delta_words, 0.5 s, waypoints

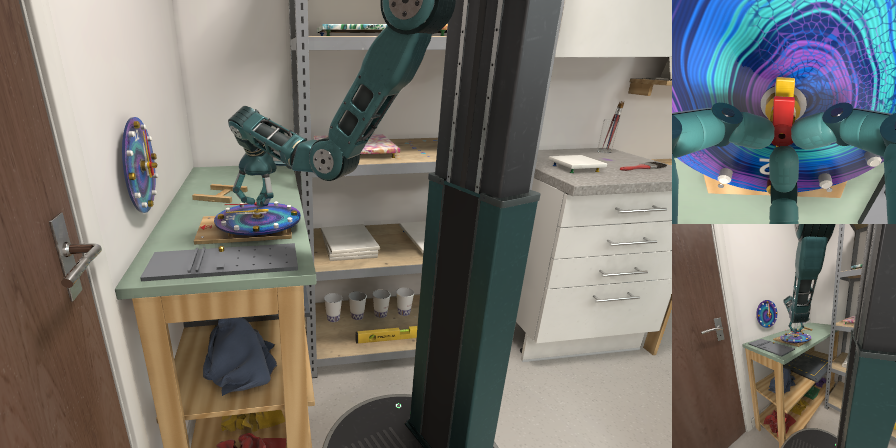R -222 398 1130, -9 100 -2, -31 -5 -95, 12, tips 0 -16 136, 13 7 137, -11 6 136. Base. Camera 1330, 0 38 93, 100 0 0

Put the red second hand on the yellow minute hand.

R left 4 down 8 near 1 cw 1 close 12t500502498i495498497m501500499
